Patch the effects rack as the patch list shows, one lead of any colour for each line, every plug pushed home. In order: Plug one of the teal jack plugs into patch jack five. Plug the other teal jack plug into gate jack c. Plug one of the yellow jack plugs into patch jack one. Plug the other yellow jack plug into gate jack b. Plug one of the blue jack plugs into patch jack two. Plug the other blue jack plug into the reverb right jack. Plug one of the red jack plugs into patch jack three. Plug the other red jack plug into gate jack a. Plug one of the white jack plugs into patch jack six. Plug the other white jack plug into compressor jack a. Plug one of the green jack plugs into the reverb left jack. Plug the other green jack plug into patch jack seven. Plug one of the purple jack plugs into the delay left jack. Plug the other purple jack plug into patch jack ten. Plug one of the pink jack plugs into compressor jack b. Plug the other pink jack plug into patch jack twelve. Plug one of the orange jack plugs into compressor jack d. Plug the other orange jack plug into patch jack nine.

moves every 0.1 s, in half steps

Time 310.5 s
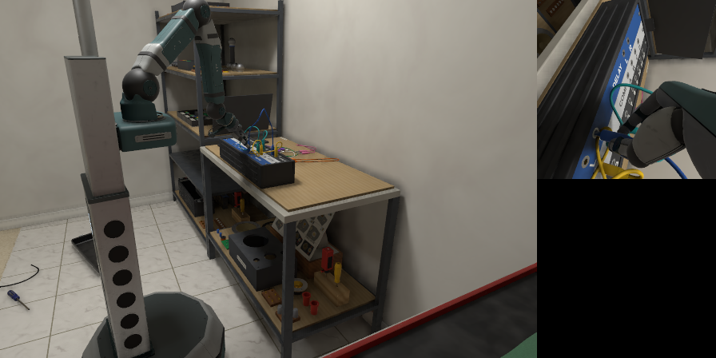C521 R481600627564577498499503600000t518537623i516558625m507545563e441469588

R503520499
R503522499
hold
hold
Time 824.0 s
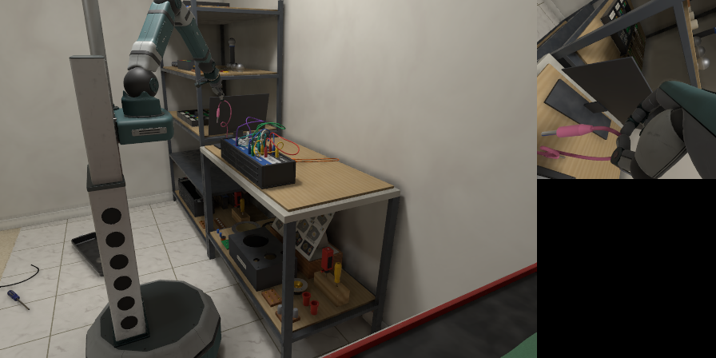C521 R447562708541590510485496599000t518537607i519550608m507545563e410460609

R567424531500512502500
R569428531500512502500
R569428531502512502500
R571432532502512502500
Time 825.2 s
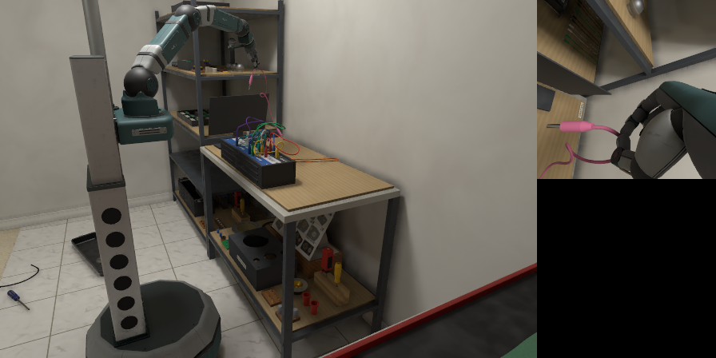C521 R491524723538593500510496599000t518537607i519550608m507545563e427474618

R579470493500510500500
R555482493500506498500
hold
hold
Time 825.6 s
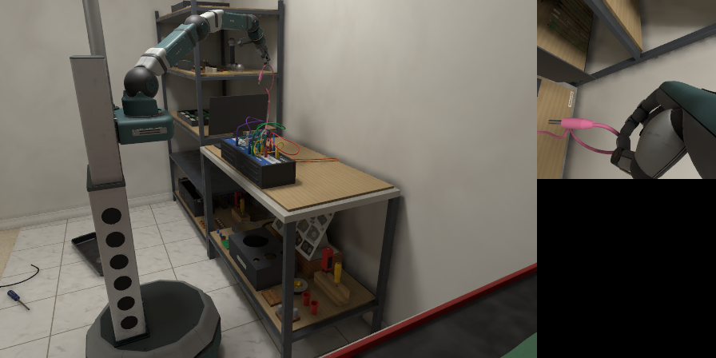C521 R503520722538593498515496599000t518537607i519550608m507545563e433481621

R500498498
hold
hold
hold
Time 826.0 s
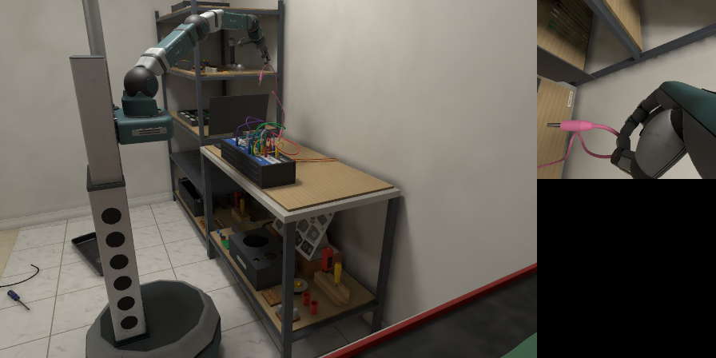C521 R503520722538592498515496599000t518537607i519550608m507545563e433481621

hold
hold
hold
hold
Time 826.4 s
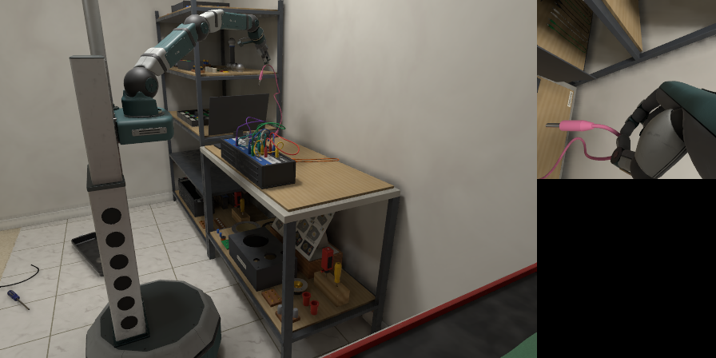C521 R503520722538592498515496599000t518537607i519550608m507545563e433481621

hold
hold
hold
hold
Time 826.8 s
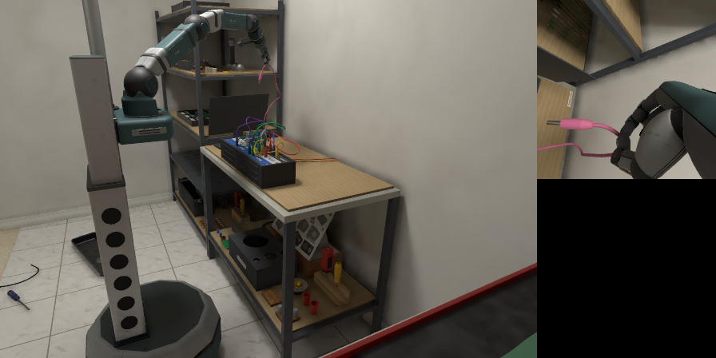C521 R503520722538592498515496599000t518537607i519550608m507545563e433481621

hold
hold
hold
hold
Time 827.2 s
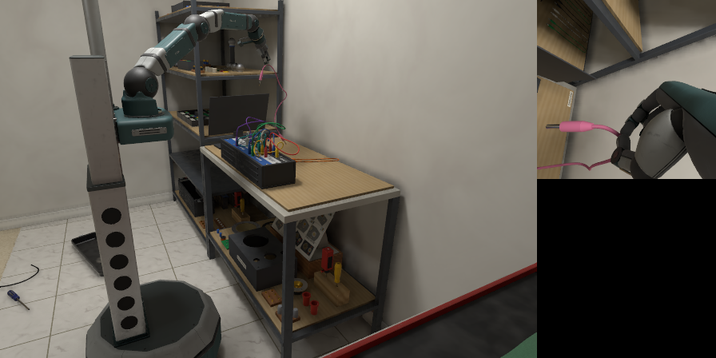C521 R503520722538592498515496599000t518537607i519550608m507545563e433481621

hold
hold
hold
hold
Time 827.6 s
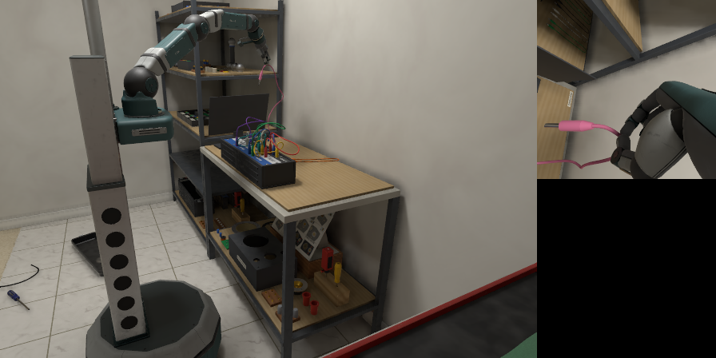C521 R503520722538592498515496599000t518537607i519550608m507545563e433481621

hold
hold
hold
hold
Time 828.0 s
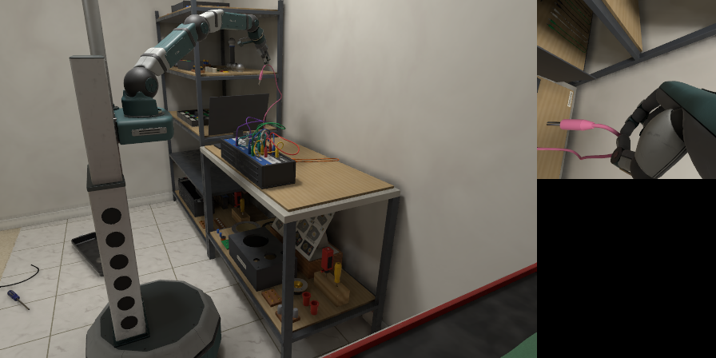C521 R503520722538592498515496599000t518537607i519550608m507545563e433481621

hold
hold
hold
hold
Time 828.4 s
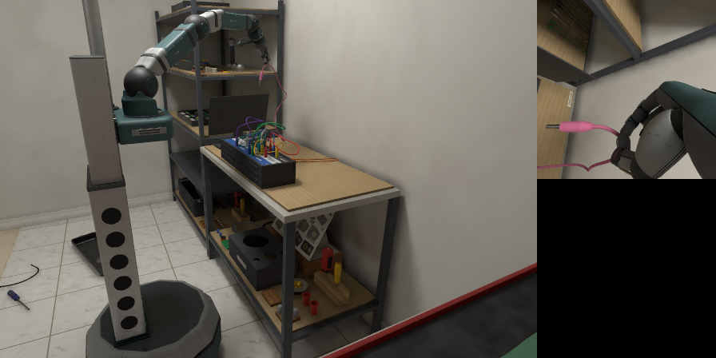C521 R503520722538592498515496599000t518537607i519550608m507545563e433481621

hold
hold
hold
hold
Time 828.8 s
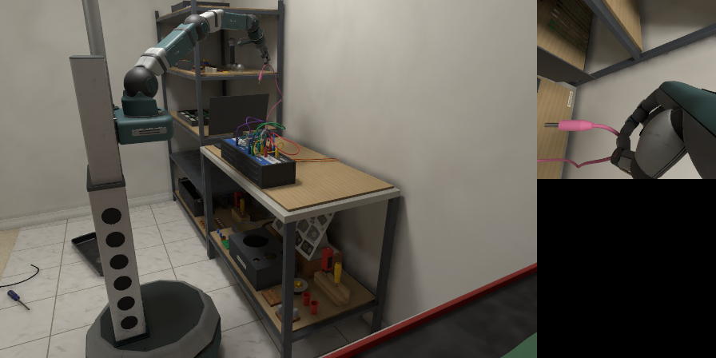C521 R503520722538592498515496599000t518537607i519550608m507545563e433481621

hold
hold
hold
hold
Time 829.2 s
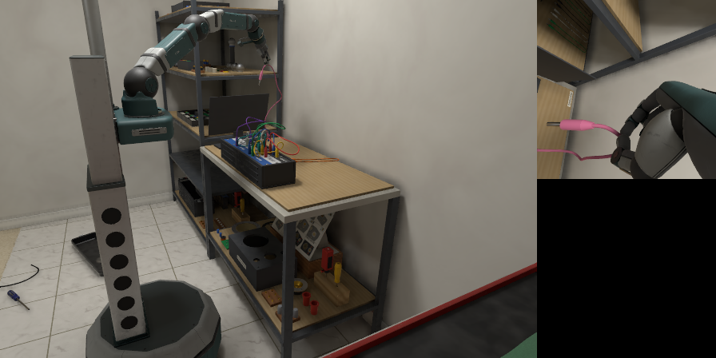C521 R503520722538592498515496599000t518537607i519550608m507545563e433481621

hold
hold
hold
hold
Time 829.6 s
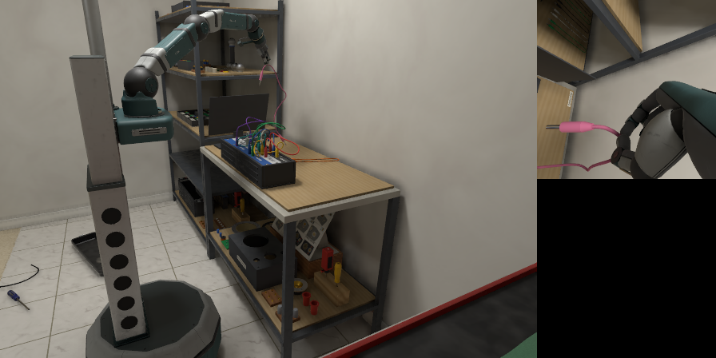C521 R503520722538592498515496599000t518537607i519550608m507545563e433481621

hold
hold
hold
hold
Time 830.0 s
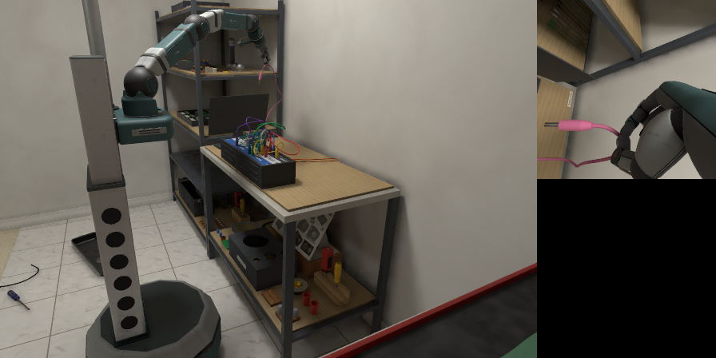C521 R503520722538592498515496599000t518537607i519550608m507545563e433481621

hold
hold
hold
hold
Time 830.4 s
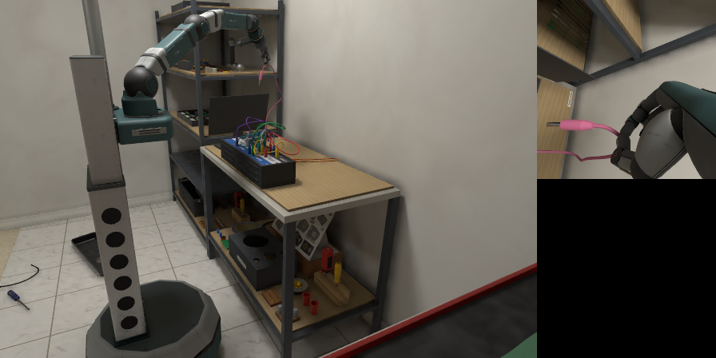C521 R503520722538592498515496599000t518537607i519550608m507545563e433481621

hold
hold
hold
hold
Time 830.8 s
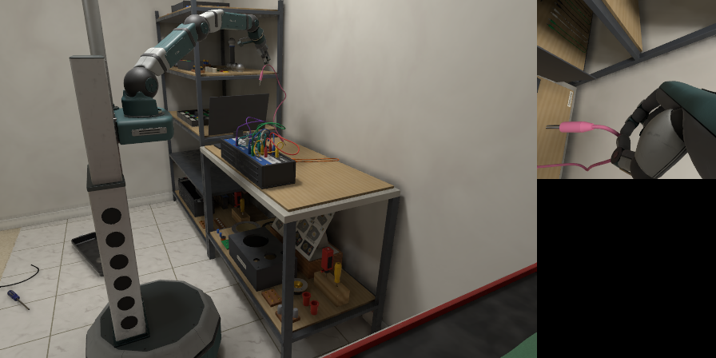C521 R503520722538592498515496599000t518537607i519550608m507545563e433481621

hold
hold
hold
hold
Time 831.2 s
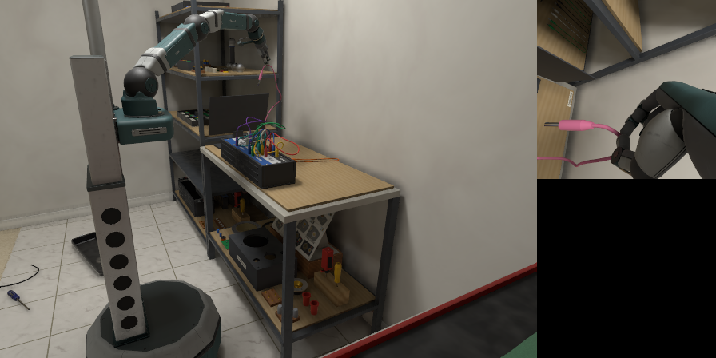C521 R503520722538592498515496599000t518537607i519550608m507545563e433481621

hold
hold
hold
hold
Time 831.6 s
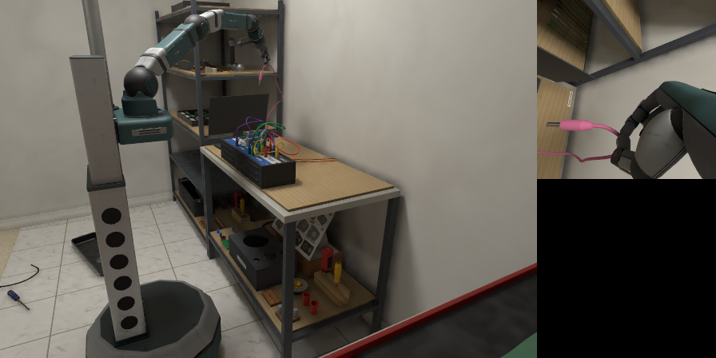C521 R503520722538592498515496599000t518537607i519550608m507545563e433481621

hold
hold
hold
R497528495
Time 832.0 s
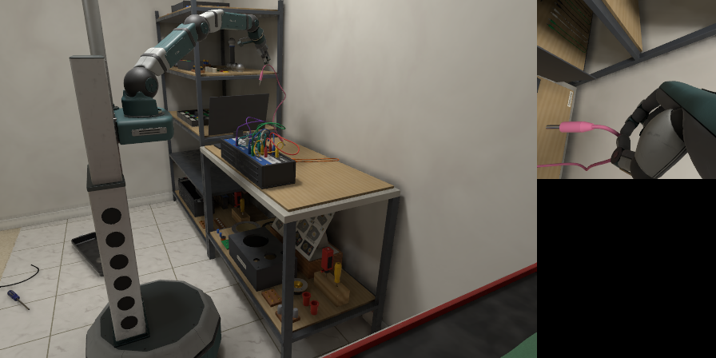C521 R503520722538592498515496599000t518537607i519550608m507545563e433481621

R496558491
R494576489
R492578488
R478578487
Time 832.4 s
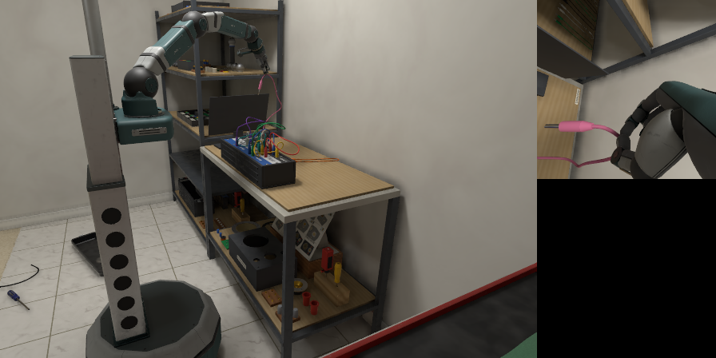C521 R502534720538592498515496599000t518537607i519550608m507545563e431478619

R465572484500496500500
R445560480498492498500
R431550479498490498500
R419542478500488498500
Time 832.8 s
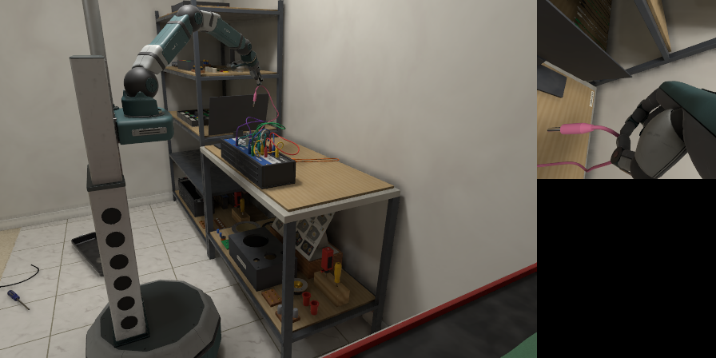C521 R492547716539592500510496599000t518537607i519550608m507545563e427472616

R415540476500488498500
R414538471498486498500
R413538467498486498500
R414538463499486496500
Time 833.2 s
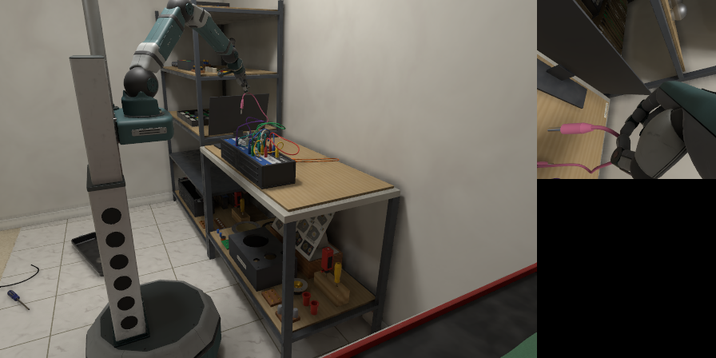C521 R474555711541591503501496600000t518537607i519550608m507545563e420464611

R413538459499486496500
R414538455499484496500
R416538453499484494500
R418542452501484494500
